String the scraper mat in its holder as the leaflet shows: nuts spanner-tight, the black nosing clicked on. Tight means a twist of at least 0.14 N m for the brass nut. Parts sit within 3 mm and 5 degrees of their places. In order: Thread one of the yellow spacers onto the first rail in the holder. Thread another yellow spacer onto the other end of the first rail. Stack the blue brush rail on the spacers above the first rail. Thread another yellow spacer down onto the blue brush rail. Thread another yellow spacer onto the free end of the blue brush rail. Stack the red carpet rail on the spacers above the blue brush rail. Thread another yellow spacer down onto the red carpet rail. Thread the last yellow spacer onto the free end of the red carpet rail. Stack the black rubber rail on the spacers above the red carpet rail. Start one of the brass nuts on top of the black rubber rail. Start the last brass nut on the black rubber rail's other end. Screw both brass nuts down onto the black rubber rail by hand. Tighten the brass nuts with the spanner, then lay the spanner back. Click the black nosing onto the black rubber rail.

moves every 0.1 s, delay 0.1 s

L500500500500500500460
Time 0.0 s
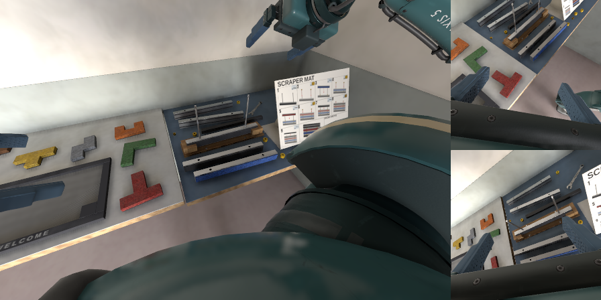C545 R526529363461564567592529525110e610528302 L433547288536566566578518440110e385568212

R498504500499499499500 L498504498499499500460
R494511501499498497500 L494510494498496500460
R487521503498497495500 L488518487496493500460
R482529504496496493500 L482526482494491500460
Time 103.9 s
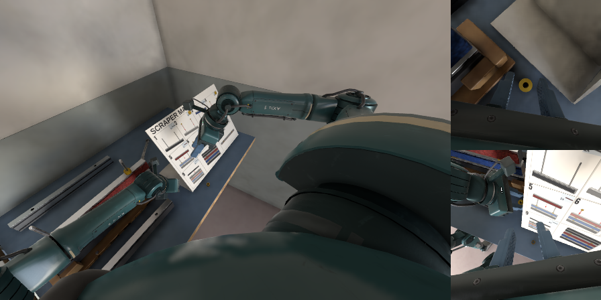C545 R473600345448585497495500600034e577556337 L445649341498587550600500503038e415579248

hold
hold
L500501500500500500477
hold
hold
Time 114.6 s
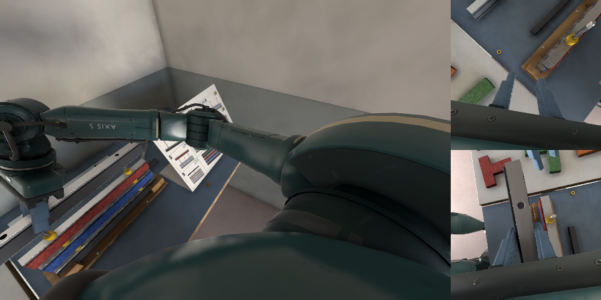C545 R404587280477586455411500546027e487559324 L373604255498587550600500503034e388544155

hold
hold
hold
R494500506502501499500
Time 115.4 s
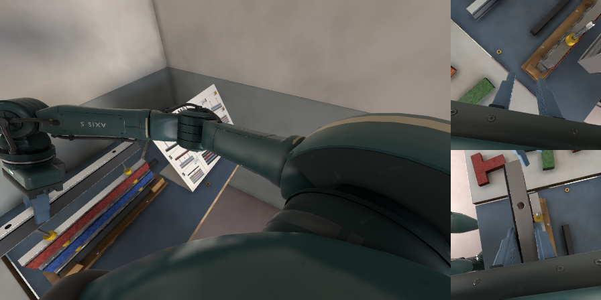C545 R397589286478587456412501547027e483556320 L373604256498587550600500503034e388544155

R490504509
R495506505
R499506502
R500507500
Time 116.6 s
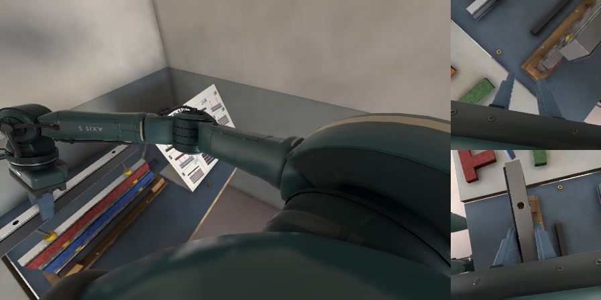C545 R395594288475588459412497548027e482557320 L373604255498587550600500503034e388544155

R500505498 L500500499
R500506499501500499500
R501506499499501500500
R501506500496501501500
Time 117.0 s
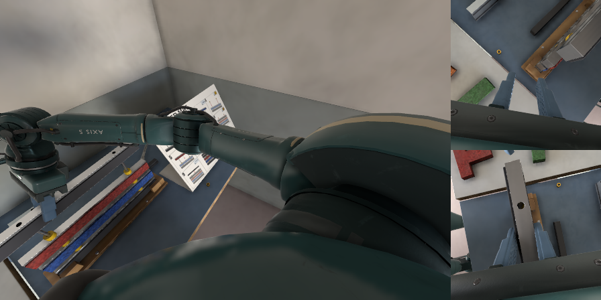C545 R395596288475589462412496548027e482557320 L373604255498587550600500503034e388543155

R500505501494500502500
R500504501494500501500
hold
hold
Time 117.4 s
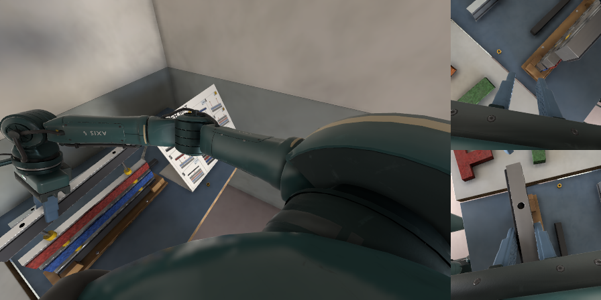C545 R395597288475588460413497548027e483559320 L373604255498587550600500503034e388543155

R500498502497500499500
R499496503496499496500
R498496503496499495500
R498497503497500495500
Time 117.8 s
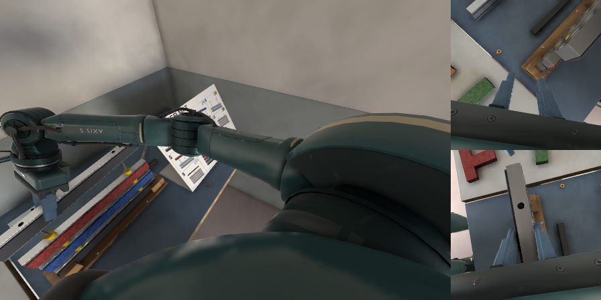C545 R395596289478587456412502548027e482558318 L373604255498587550600500503034e388543155

R500499503499500496500
R500501502500500498500
R500502502
R500503501
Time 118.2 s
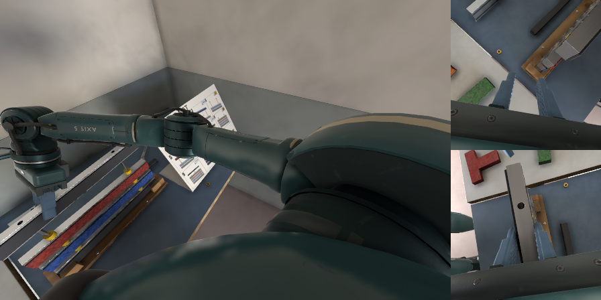C545 R394596289482586453412507548027e479556316 L373604255498587550600500503034e388543155

hold
R501500501501499500500
hold
hold
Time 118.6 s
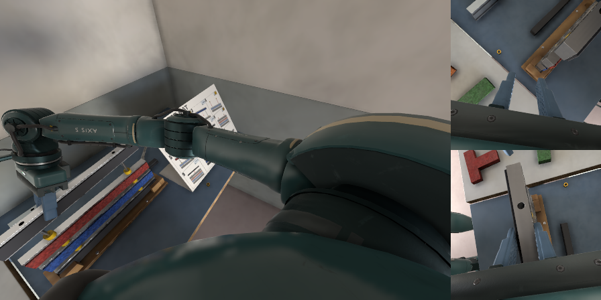C545 R394597289482586453412507547027e479557316 L373604255498587550600500503034e388543155

R501504500502500502500
R502510500503500504500
R502513500502500503500
R501513500501500502500
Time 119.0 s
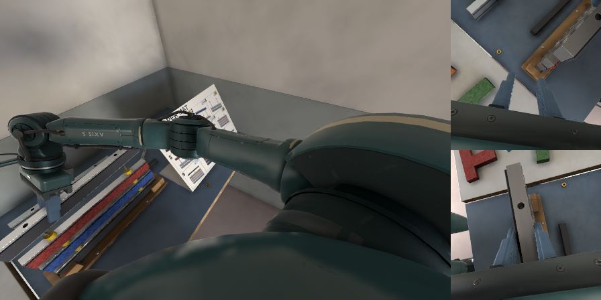C545 R395600289478586455412503548027e481559317 L373604255498587550600500503034e388543155

R501511500
R501509500501500500517
R500505500
hold
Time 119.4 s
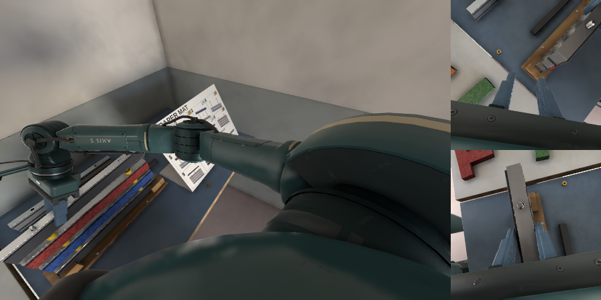C545 R395604289477586455412501548033e483562318 L373604255498587550600500503034e388543155

hold
hold
hold
R502491503 L498502501498495500496
R504482506 L494504503495490499500
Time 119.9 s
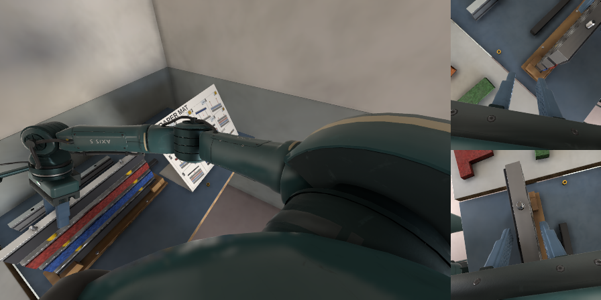C545 R395605289477587455412501548044e482562317 L373604255498587550600500503034e388543155

R506474510 L490508506492483498500e490503519
R510472513501498499486 L485513509489478497500
R522477517502493499500 L479521514488475496500
R534487522504488498500e518498519 L475529519488474495500
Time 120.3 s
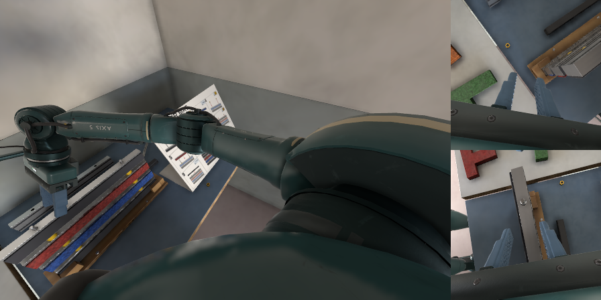C545 R399594294479587456411501545038e486557324 L367609259489593536595499531030e382547167

R541498525506485497500 L473533523488475494500
R543507524507483497500 L473533525489475493500
R543513524507483498500 L474531524490474492500
R543517524507483498500 L476529522491473491500
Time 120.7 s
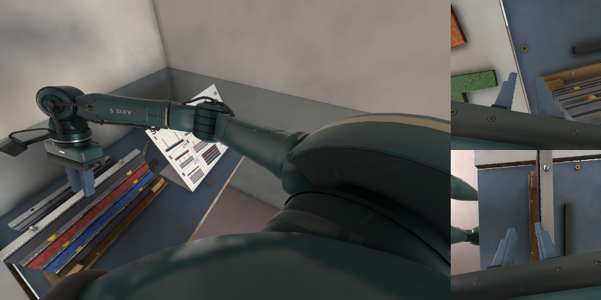C545 R416593304491591461403501525030e496558332 L356622268488598514576500564030e379555191

R543519525507483498500 L480530519492475490500
R542520526507483499500 L485532516494478491500
R541521527507483500500 L491528509497486494500
R541522527507483500500 L496521504499494498500
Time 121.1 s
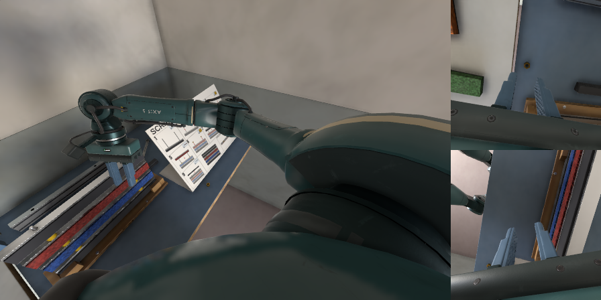C545 R432601314500595468400501503030e506560338 L348634275498600501552500585030e381560209

R540523526507483500500 L498511500
R539523526507484501500 L500504500
R539524527507484501500
R538523526507483502500
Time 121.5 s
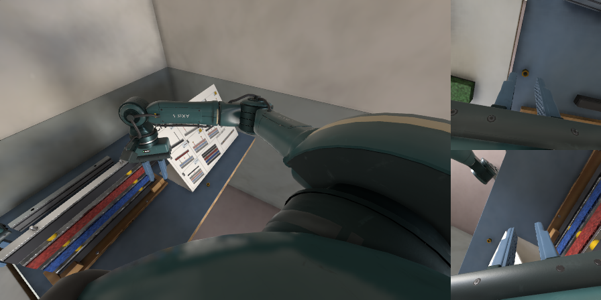C545 R452612327505598480403500475030e526562343 L347639276500600500547500588030e383562214

R537524525507483502500
R536523525507484503500
R535525524506484503500
R534527523506484503500
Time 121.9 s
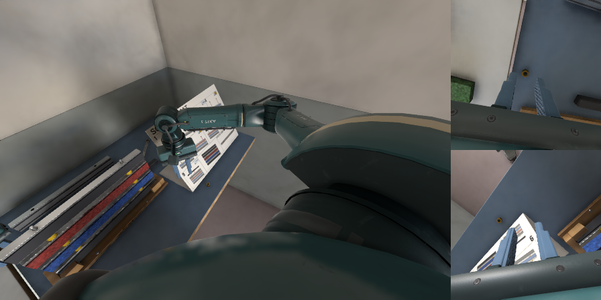C545 R468622338505600492412500452030e542563345 L347639276500600500548500588030e383562213

R530530520505485503500
R524531516504487503500
R515527510503492502500
R507520505
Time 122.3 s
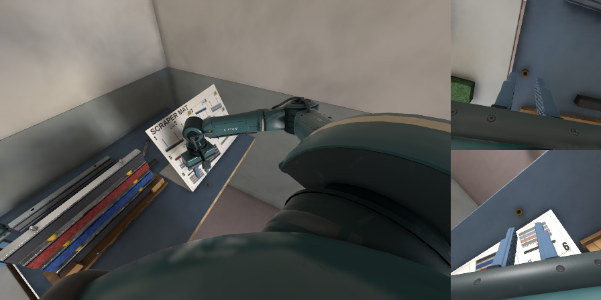C545 R480635346501600499424500434030e553564343 L347639276500600500548500588030e383562213

R502511502
hold
hold
hold
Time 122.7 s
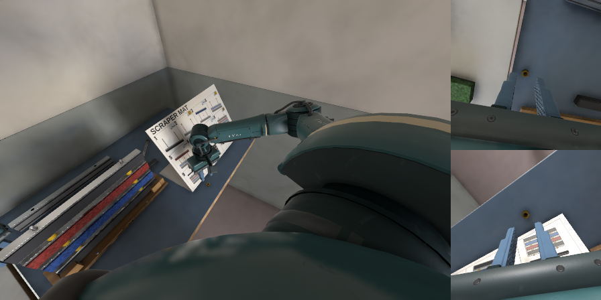C545 R481639347501600500425500434030e553565343 L347639276500600500548500588030e383562213

R500500500500499500500
L500501500
L502509499500497500500
L503518498500495500500
L504523498500495500500
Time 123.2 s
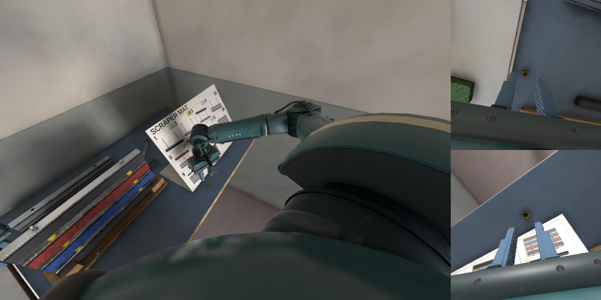C545 R480639347501600500426500433030e553565343 L347641276500600500546500589030e383563214

L504524499500495500500
L502520500
L501514499
L500506500500500500500
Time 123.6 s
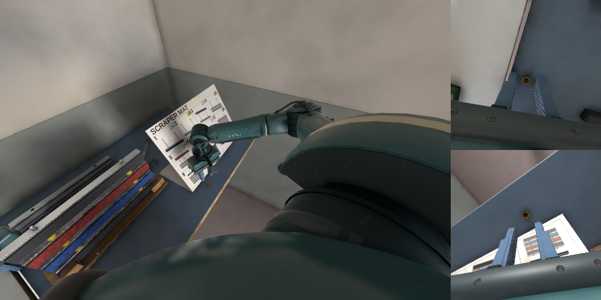C545 R481639347501600500426500433030e553565343 L349650276500600500540500592030e386568216

L500502500
hold
L500500500500500500480
hold
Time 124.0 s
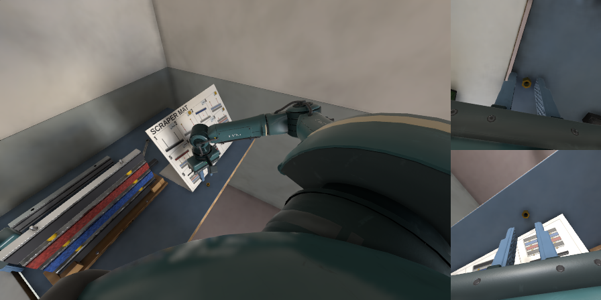C545 R481639347501600500426500433030e553565343 L349652276500600500540500592029e386568216

hold
hold
hold
hold
R501504498500498500500 L500500500500500500497
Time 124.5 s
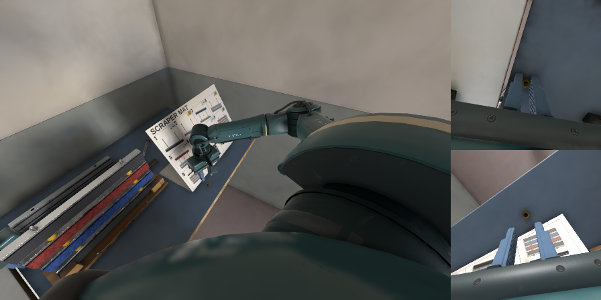C545 R481639347501600500426500433030e553565343 L349652276500600500540500592013e386568216

R502509497500495501500 L500500500500500500497
R502514496500491501500 L500500500500500500497
R503518496500488500500 L500500500500500500497
R502518497500490500500 L500500500500500500497
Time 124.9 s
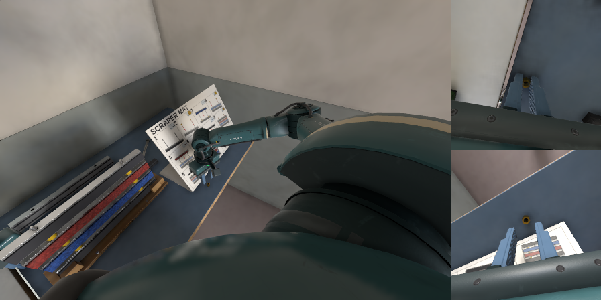C545 R482645345500600500434500424030e553567342 L349652276500600500540500592013e386568216

R501516498500494500500 L500500500500500500497
R501513498500497500500 L500500500500500500497
R500510499 L500500500500500500497
R500506500 L500500500500500500497
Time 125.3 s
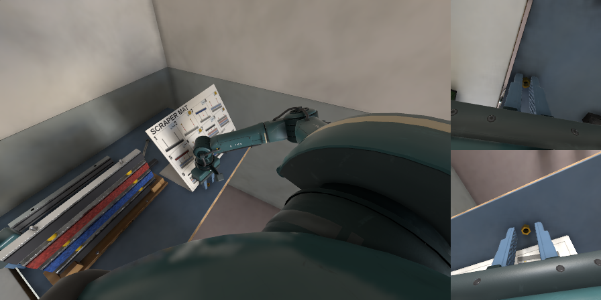C545 R482651344500600500439500421030e552569341 L349652276500600500540500592012e386568216

L500500500500500500497
L500500500500500500497
R500500500500500500480 L500500500500500500497
L500500500500500500497
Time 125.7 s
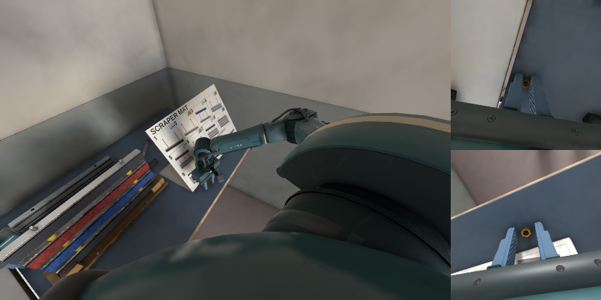C545 R482651344500600500439500421029e552569341 L349652276500600500540500592012e386568216

L500500500500500500497
L500500500500500500497
L500500500500500500497
L500500500500500500497
R500500500500500500497 L500500500500500500497
R500500500500500500497 L500500500500500500497
R500500500500500500497 L500500500500500500497
R500500500500500500497 L500500500500500500497
R500500500500500500497 L500500500500500500497
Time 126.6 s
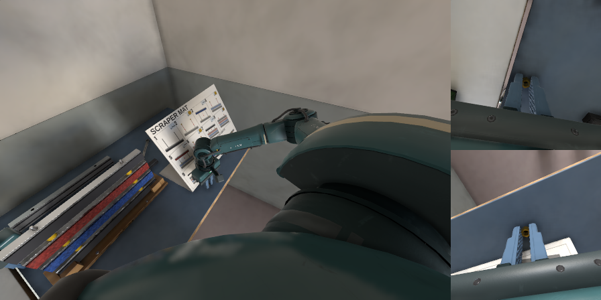C545 R482651344500600500439500421013e552569341 L349652276500600500540500592012e386568216

R500500500500500500497 L500500500500500500497
R500500500500500500497 L500500500500500500497
R500500500500500500497 L500500500500500500497
R500498500500500500497 L500499500500500500497
R500491500500500500497 L501491500500500500497
R498481500500500500497 L502481501500499500497
R492469499500500500497 L507469506500496500497
R484460497500501500497 L515461511500492499497
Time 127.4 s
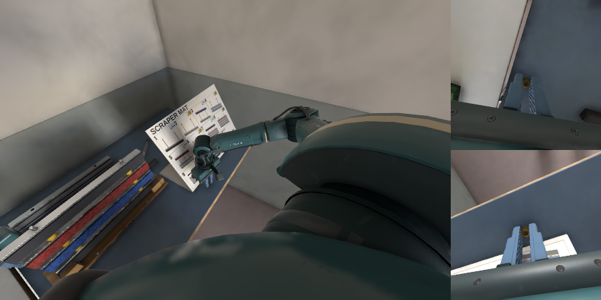C545 R481645344500600500439500421013e553567342 L350646276500600500539500592012e384565213

R477457496500502500497 L522458514500488499505
R471457495500502500497 L527457515500485499500
R467458494500502500497 L529456514499484499500
R465459494500502500497 L529456510499483499500
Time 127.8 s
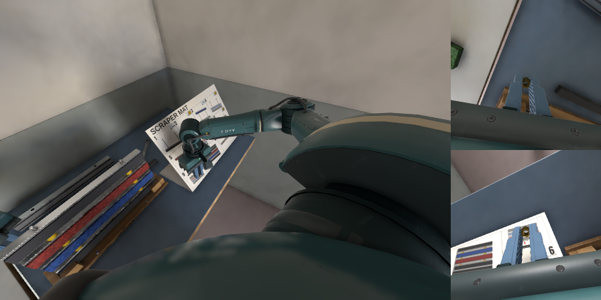C545 R470627343500600500437500422013e544562345 L359628282500600500521500598012e381558211

R464460493500502500497 L529455506500482499500
R462461493500502500497 L529455501500481499500
R461463493500502500497 L529455498499481499500e496482494
R460465494500503500497 L530456496499481499500e496481495
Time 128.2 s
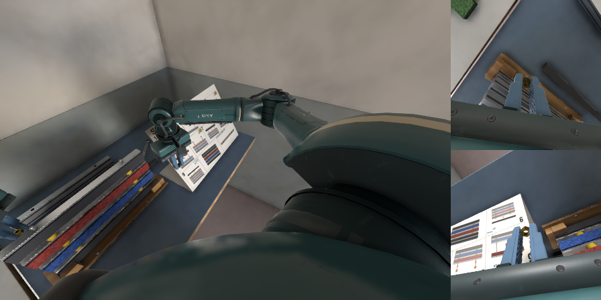C545 R457612340500600500435500424013e532558346 L370611284500600500497499600012e379553209

R458468495500503500497 L534460496499481499500
R455471496500502500497 L538466498499482499500
R452475497500502500497 L542477504500483499500
R451480499500502500497 L542490508500486499500
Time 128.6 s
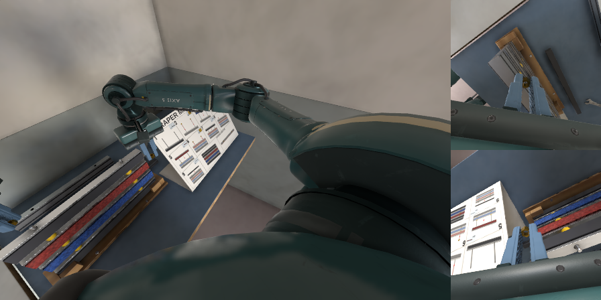C545 R438597338500600500432500427013e513551342 L385593283499600500469500595012e378546208

R451487502500502500497 L531503507499491499500
R454494504501502501497 L517511504499495499500
R466503503501502501497 L506510502
R480509502501501501497
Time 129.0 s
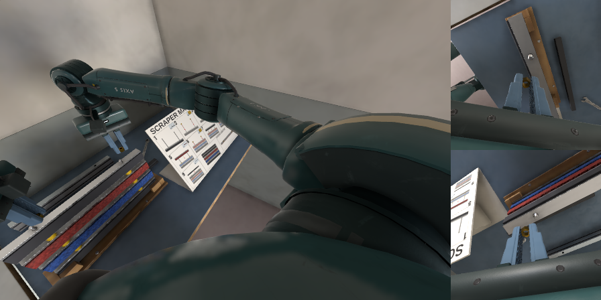C545 R416591338500600500430500429013e489544329 L398593285500600499455501589012e380547213

R492508502501500501497
R498503502500500500497
R500501501500500500497
R500500500500500501497 L500500500
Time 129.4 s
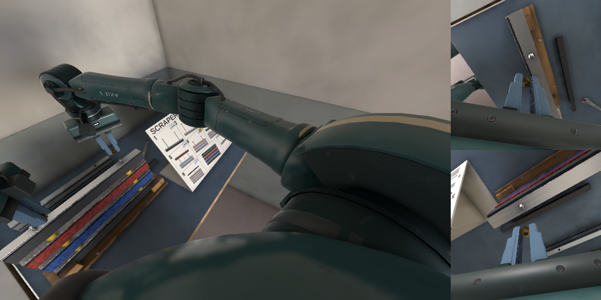C545 R412593338500600500429500430013e486544327 L398593285500600499455501589012e379547213

R500500500500500501497
R500500500500500500497
R500500500500500499497
R500500500500500500497
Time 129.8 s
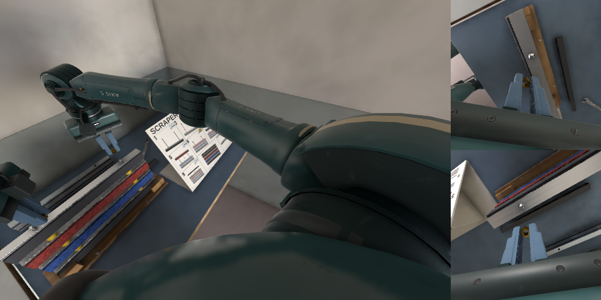C545 R412593338500600500429500429013e486544327 L398593285500600499455501589012e379547213

R500500500500500500497
R501500499500500500497 L499500499
R505500495500500500497 L494501497
R509499491500500500497 L488502495
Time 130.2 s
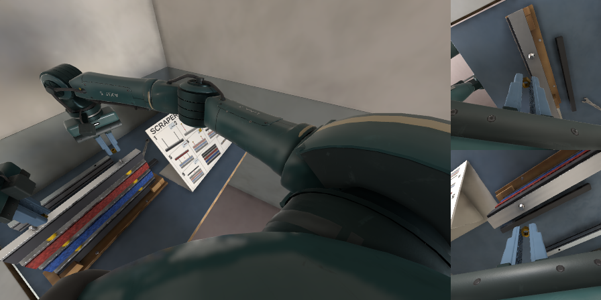C545 R412593338500600500429500429013e487545328 L398594285500600499455501589012e379547212

R511499489500500500497 L484503494501500500500
R510500488500501500497 L484504493
R508503491500501500497 L487505495
R506505494500500500497 L491506497
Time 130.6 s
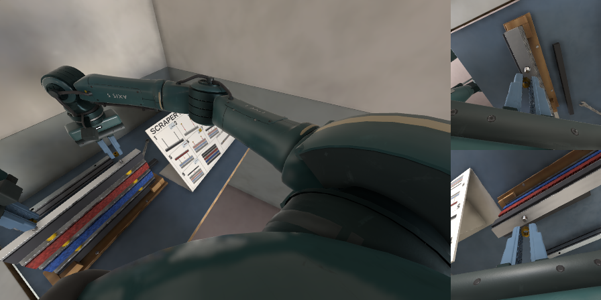C545 R416593334500600500429500430013e491546331 L392595283501600500455500589012e379547209

R503506497500500500497 L496507499
R501507499500500500497 L499507499
R500507500499500499497 L500507500
R500506501499500500497 L500509500
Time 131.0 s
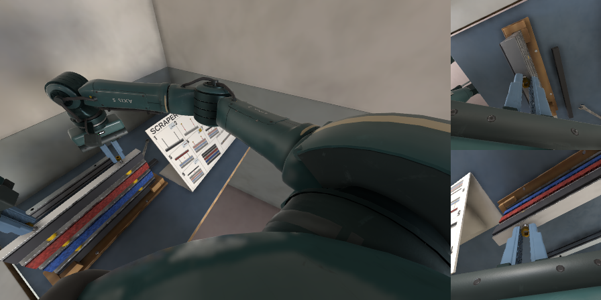C545 R418596332499600501429500430013e493548332 L390597282500600500455500589012e378548207

R499504500500500500497
R499503500500500500505
L500509500499500500500
hold
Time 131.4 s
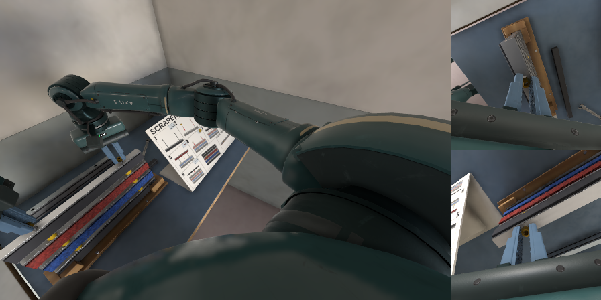C545 R418596332499600500428500430012e493548332 L390597282500600501455499589012e378548208

hold
L500505500
L500501499
L500500499
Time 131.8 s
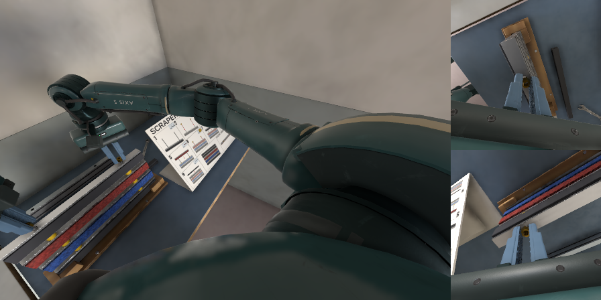C545 R418596332500600500429500430012e493548332 L390597282500600500455500589012e378548208

L499499500
L499501500
L499504500
L500506500
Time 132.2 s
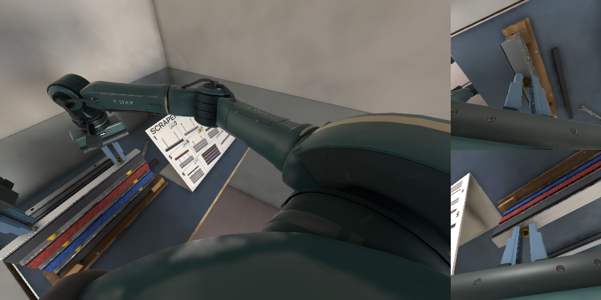C545 R418596332500600500429500430012e493548332 L390597282500600500455500589012e378548208

L500507500
hold
hold
R499503500500516500500 L499508500500517500500
R499503501500534500500 L499508500500534500500
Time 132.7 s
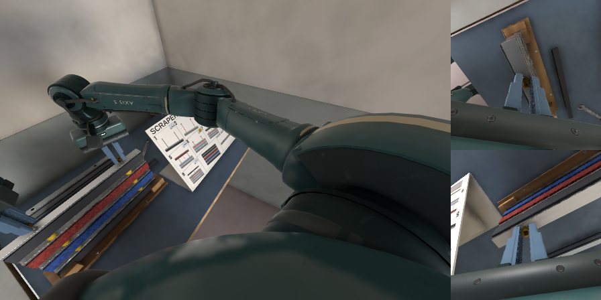C545 R418596332499600500423500437012e493548332 L390597282500600501464499593012e378548207

R499503501499546499500 L499508500500546501500
R500503501499553499500e498508497 L499508499500552501500
R500503500500556500500 L499508498500554501500
R500502499500556500500 L498508498500554502500
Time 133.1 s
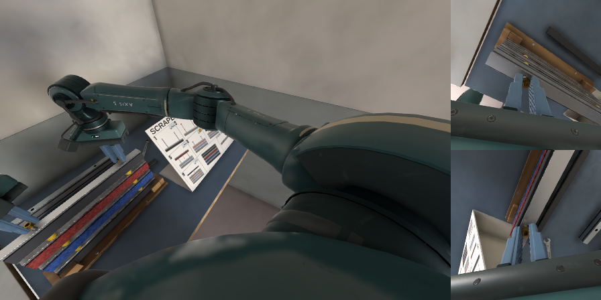C545 R418597332500600501400500506012e492551331 L390597282501600501535499594012e378548207

R500501500499557500500 L498508498500555502500
R500501500499557500500 L497507498499555502500e500497501
R500501500499556499500 L498507498499555501500e499495498
R500500500500556500500 L498501499500555501500
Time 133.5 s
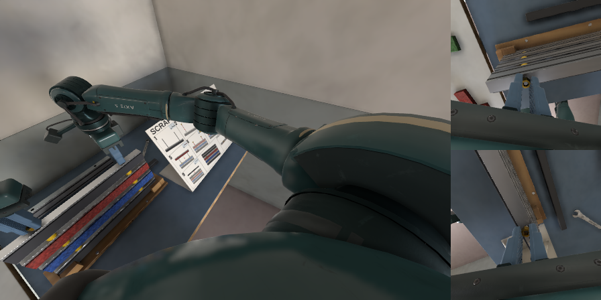C545 R418598332500600500430500572012e493552331 L390599282500600500588500548012e378547207

R501500499500556500500 L498501498501555501500
R500499500500556500500 L497501499501555501500
R500500500499556500500 L497501499501555502500
R501500500499556500500e498507497 L497501499501554502500
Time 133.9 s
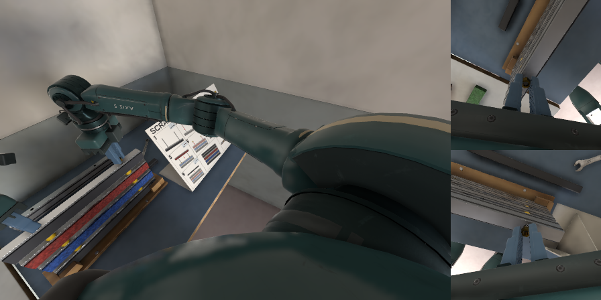C545 R418597332499600500506500600012e492554330 L391598282501600500595499469012e378546207

R501500500500556499500 L496501499500554502500
R500501499500556499500 L496501499500555502500
R501501499499556500500 L496501499501555502500
R501501499499556500500 L496501499501555502500
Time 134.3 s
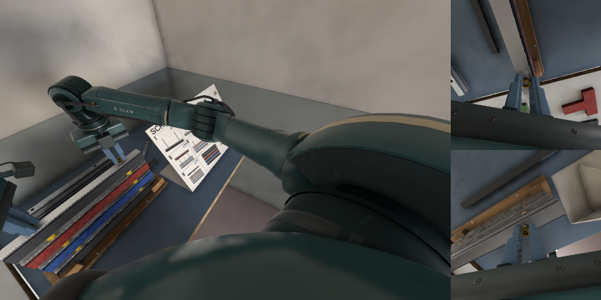C545 R418597332499600500584501554012e492557329 L391599282501600500533500406012e378545207

R501501499499556499500e497509494 L496501499501555502500
R500501499499556499500e497505496 L496501500501554502500
R500501499499557499500 L496501500501554502500
R501500499499556499500 L496501500501555502500
